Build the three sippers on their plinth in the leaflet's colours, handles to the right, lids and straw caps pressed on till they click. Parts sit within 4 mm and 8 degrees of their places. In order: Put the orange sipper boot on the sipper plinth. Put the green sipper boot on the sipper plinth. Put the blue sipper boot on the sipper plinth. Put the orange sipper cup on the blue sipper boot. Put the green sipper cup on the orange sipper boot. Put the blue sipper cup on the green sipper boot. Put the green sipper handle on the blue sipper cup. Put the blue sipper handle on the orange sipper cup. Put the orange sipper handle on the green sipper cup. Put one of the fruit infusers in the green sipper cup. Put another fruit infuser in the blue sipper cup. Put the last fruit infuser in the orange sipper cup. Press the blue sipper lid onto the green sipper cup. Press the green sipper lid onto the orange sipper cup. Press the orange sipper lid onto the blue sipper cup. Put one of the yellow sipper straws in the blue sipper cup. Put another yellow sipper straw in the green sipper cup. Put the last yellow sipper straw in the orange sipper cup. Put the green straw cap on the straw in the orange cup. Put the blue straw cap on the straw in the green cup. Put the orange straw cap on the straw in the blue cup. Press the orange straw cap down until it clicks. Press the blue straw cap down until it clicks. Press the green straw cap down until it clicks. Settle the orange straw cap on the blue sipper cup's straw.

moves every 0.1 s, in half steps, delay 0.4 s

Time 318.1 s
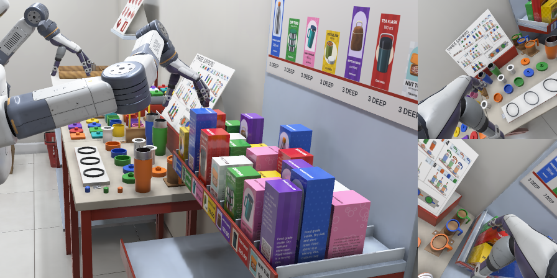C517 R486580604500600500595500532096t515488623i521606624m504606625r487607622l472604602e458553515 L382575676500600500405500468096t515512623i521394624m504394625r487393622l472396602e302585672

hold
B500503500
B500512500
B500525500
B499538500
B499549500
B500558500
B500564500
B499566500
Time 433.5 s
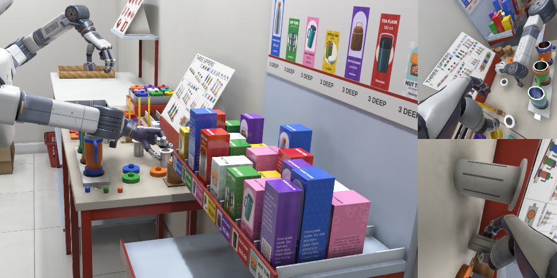C517 R467645665563552443567500574032t515522624i524568625m507569625r490542556l478541551e429596595 L399576714500600500407500537058t515490625i524417625m506417626r490460566l479461560e311569749

Rt501508498i499496499m499496498r500501500
Rt500501500i500499500m500499500r500500499
Rt500498500i500502500m500502500r500499500
Rt500496500i500504500m501504500r500499500
Rt500492500i500511500m500510500r500499502l500499501
Rt500489500i500514500m500513500r500501504
Rt500493500i500510500m499509500r500499505l501498505
Rl501499504
Rr500498504
Rl500500502
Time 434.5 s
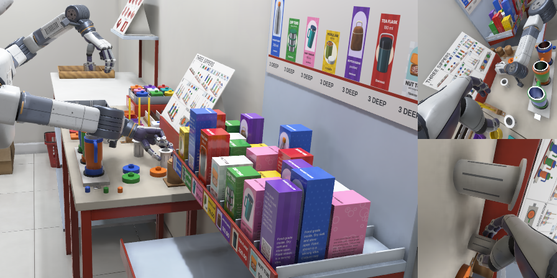C517 R467645665563552443567500574042t515517624i524573626m507574625r490541557l478541552e429596595 L399576714500600500407500537058t515490625i524417625m506417626r490460566l479461560e311569749

R494494506r500500502
R482484516r500500502l500500502e491510512
R473468524l500500502e487516517
R474448523r500500502e490512514
R485434514t500501500r500501501e497494511
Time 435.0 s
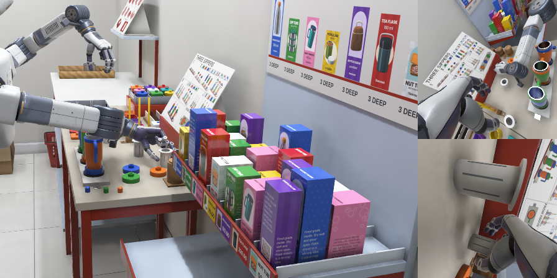C517 R467645665563552443567500574058t515510624i524583626m506583626r490539564l479539557e429596595 L399576714500600500407500537058t515490625i524417625m506417626r490460566l479461560e311569749

R494436506
R498452501
hold
hold
hold
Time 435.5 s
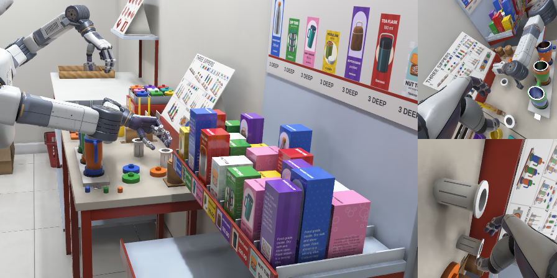C517 R462634669563553443567500574058t515510624i524583626m506583626r490540566l478539559e428597597 L399576714500600500407500537058t515490625i524417625m506417626r490460566l479461560e311569749

R501490497505496511500t500501500m500499500
R502480496512492523500
R507476493519488531500
R510482489521488534500
R513490487522488536500
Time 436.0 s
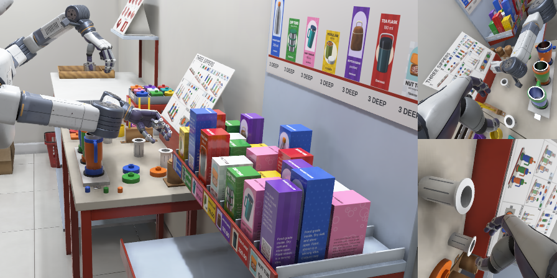C517 R462630669563553443567500575058t515510624i524583626m506583626r490540566l478539559e428595597 L399576714500600500407500537058t515490625i524417625m506417626r490460566l479461560e311569749

R513496487522488536500
R515500486522486536500
R515502486522486536500
R515504486522486536500
R513506487522488536500
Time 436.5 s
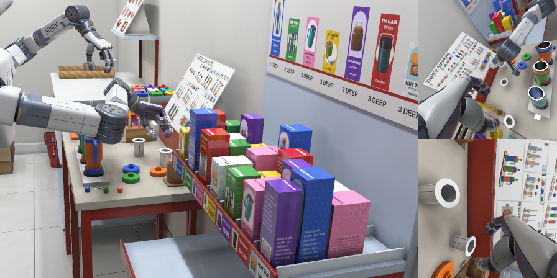C517 R464626668551576459559504581057t515511624i524583626m506582626r490540566l478539559e433594587 L399576714500600500407500537058t515490625i524417625m506417626r490460566l479461560e311569749

R516506488522488536500
R516508488522488536500
R516506488522486536500
R513508487521488534500
R513514490520490528500
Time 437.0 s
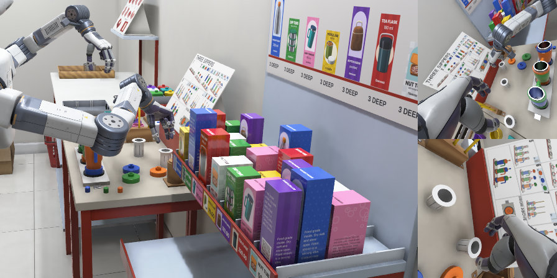C517 R466628665526595481547505588057t515511624i524583626m506582626r490540566l478539559e435600573 L399576714500600500407500537058t515490625i524417625m506417626r490460566l479461560e311569749

R509520492514492522500e496514479
R505514497
R502506499503498505500
hold
hold
